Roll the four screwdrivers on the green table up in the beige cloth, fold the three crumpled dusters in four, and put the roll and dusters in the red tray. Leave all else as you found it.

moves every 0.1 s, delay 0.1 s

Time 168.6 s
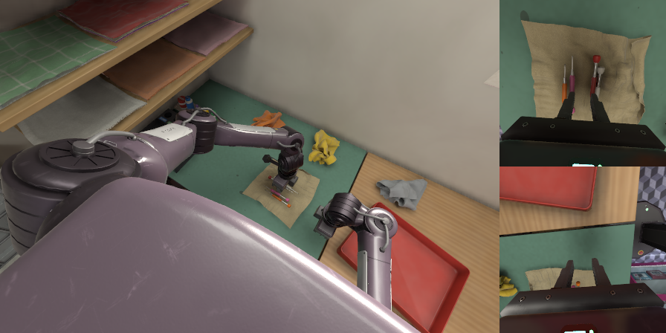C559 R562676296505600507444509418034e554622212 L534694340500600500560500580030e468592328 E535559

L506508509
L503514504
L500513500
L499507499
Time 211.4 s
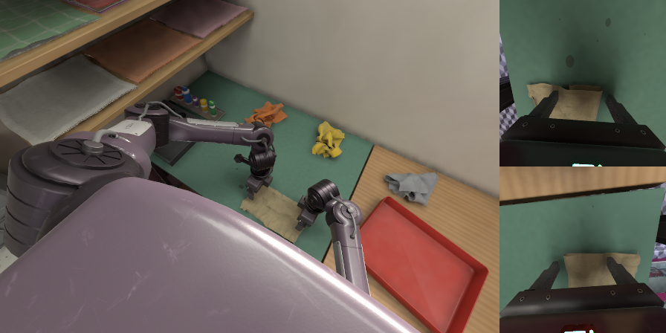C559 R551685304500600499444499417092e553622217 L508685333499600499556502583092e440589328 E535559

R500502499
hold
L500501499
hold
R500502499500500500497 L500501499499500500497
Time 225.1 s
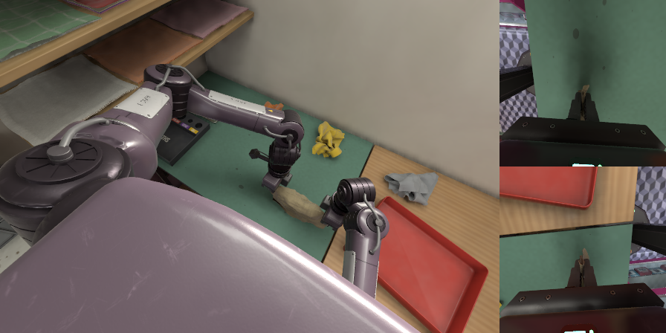C559 R563667296497600496444495417004e544622212 L522666324497600496556505583006e456572339 E535559

R502510489499500500500 L501509489499500500500
R495511489 L495511489
R492510489499500501500 L492511489499500501500
R492509489 L492509489
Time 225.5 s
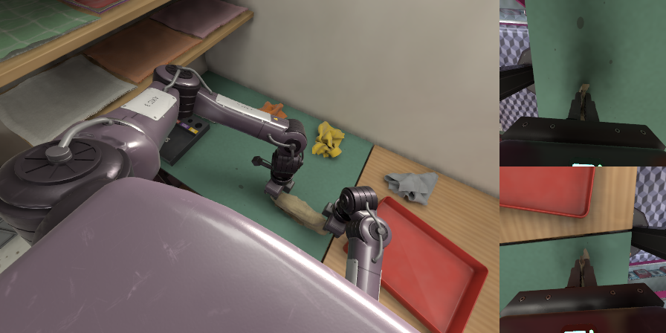C559 R564671292497600495444494417004e543622208 L523671320497600495556506583006e459573339 E535559

R492510488499500501500 L493509488499500501500
R493510487 L492509488
R493508488 L492508488499500500500
R492508488499500501500 L492508487
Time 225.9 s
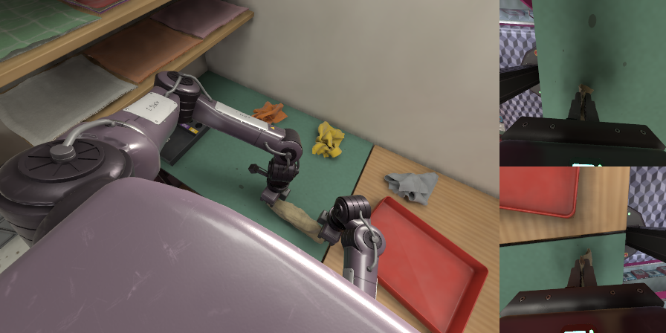C559 R561675287496600493444492417004e543622203 L519675315495600494556508583006e458575338 E535559

R491507487 L491507487
R491506486 L491506487500500501500
R492506487 L491506487499500501500
R492508487499500501500 L492507487
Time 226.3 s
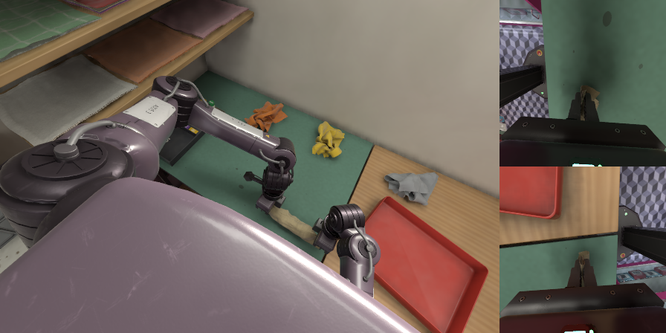C559 R558679282495600493444491417004e542622198 L516679310495600493556509582006e457578337 E535559

R493510489 L493510490
R495512492 L494512492
R497510495 L497510495
R499506497 L499506497
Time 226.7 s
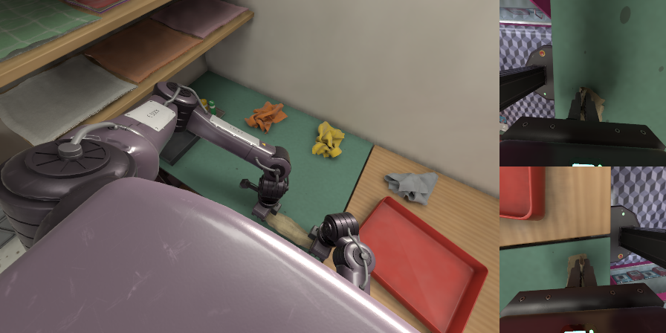C559 R555683277494599492445490417004e542622194 L513683306494600492556510582006e456581336 E535559

hold
R500500499 L500500499
hold
hold
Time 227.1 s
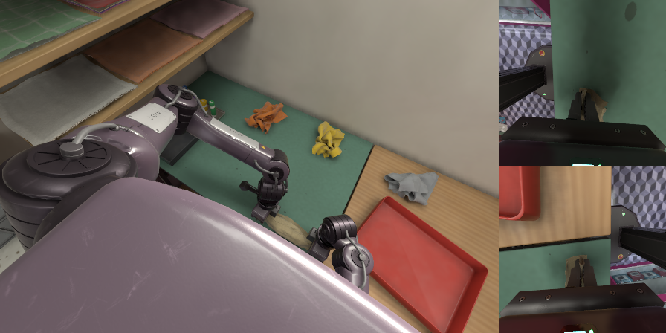C559 R554685277494599492445490417004e543622194 L513685305495600492556510582006e456581335 E535559

hold
R500500499
hold
R499500499
hold
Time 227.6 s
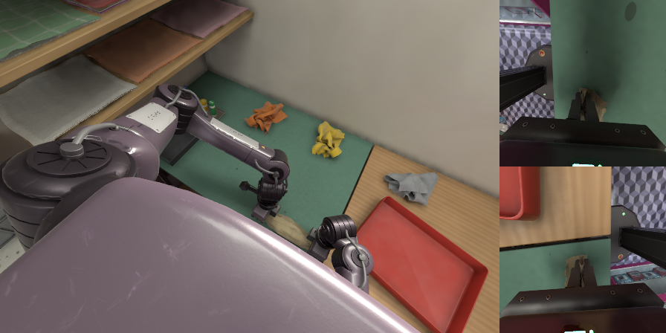C559 R554685277494599492444490417004e543622194 L513685305495600492556510582006e456581335 E535559

hold
hold
hold
R500500499500500500536 L499499499500500500534
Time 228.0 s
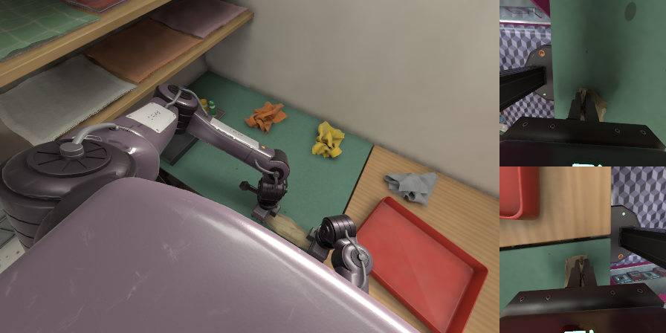C559 R554685277494599492444490417004e543622194 L513685305495600492556510582006e456581335 E535559

hold
hold
R500499499501500499500
L500499499
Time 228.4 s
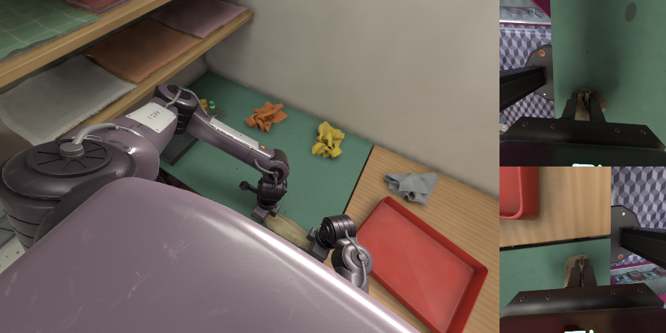C559 R554685277494599492444490417008e543622194 L512685305495600492556510582027e456581335 E535559

R500499499 L501499499501500500500
R500499499501500500500 L501499499
L500499499
hold
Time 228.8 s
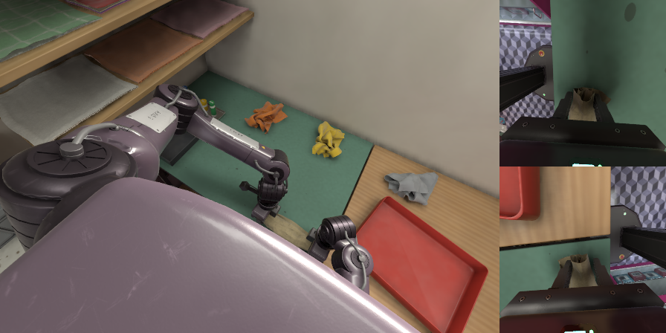C559 R554685277495600493444491417040e544621193 L513685305494600493556509582040e456581335 E535559

L500499499501500499500
hold
L499499499500500500500
hold
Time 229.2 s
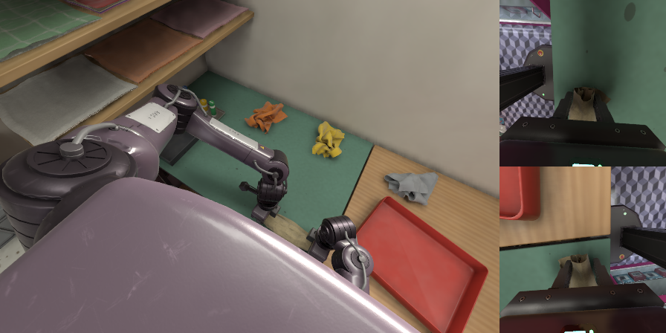C559 R554685277495600493444491417040e544621193 L513685305495600493556508582040e455581335 E535559

hold
R500496499 L500497500
R500491499 L500492499
R500486499 L500486499
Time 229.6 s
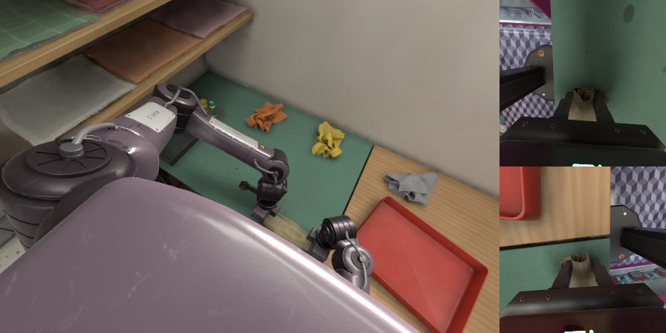C559 R554684277495600493444492417040e543621193 L512684305495600493556509582040e455581335 E535559

R500482500 L501481500
R501480502501500499500 L502479501501500500500
R502479503502500498500 L502479502502500499500
R503479504502500498500 L503480504503500498500
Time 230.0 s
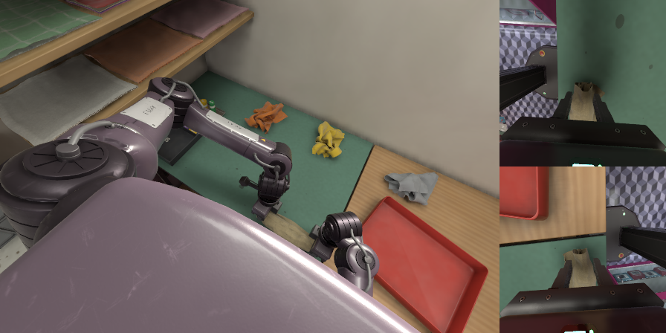C559 R555676278496600494444493417040e541621193 L513676306496600494556507583040e454578337 E535559

R505480505503500498500 L505480506503500498500
R506481507503500498500 L505481507502500498500
R506482508503500498500 L506482508503500498500
R506486508 L506485507e505487505
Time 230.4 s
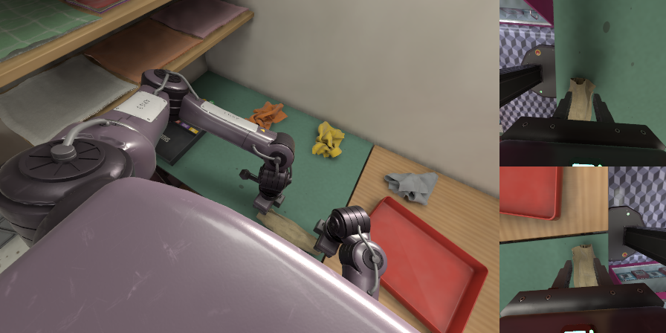C559 R557667281499600498444498417040e541621194 L515667309499600498556502583040e453574338 E535559

R504491505501500499500 L504490505501500499500e507486504
R502495502 L503495502e504491503
L500498499501500500500
R500499499
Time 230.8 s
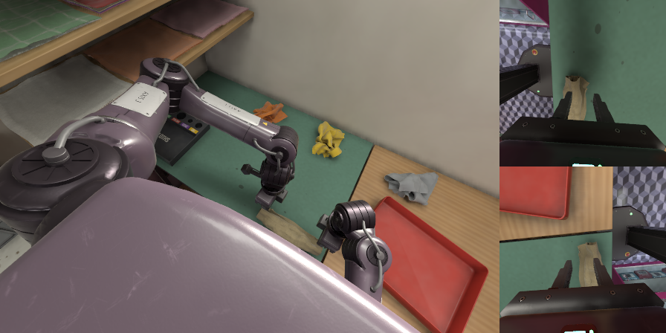C559 R558664283500600500444500417040e541622196 L517663311500600500556500583040e454569340 E535559

hold
L500500499500500500495
L502499502501503500500
L504497505502507500500
